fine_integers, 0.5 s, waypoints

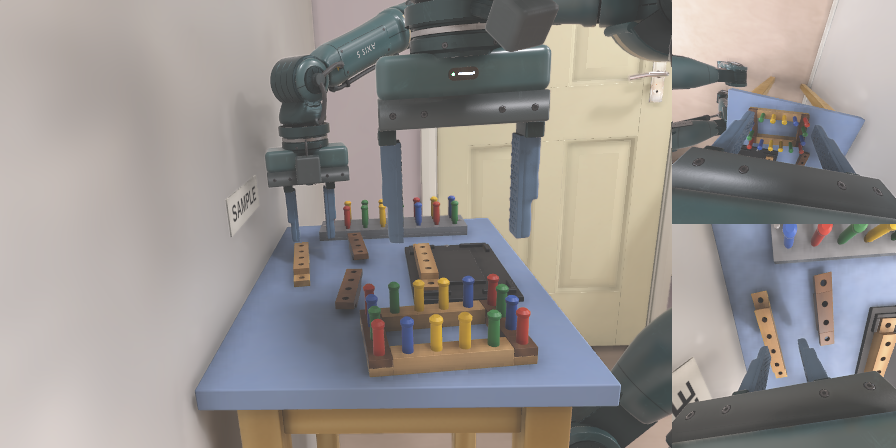R 554 -143 791, 0 0 -100, -99 -17 0, 39. L 399 168 891, 0 1 -100, 100 0 0, 80. Base. Camera 456 524 1001, 9 -95 -29, -99 -7 -7
55366,-14252,79125,23980,-20278,-28,3900,39898,16830,89069,-22187,-22184,-50,8017,0,0,0

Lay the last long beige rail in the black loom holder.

56547,-13427,78570,23751,-20643,51,3900,39895,16804,89069,-22169,-22175,-30,8018,1,-1,0
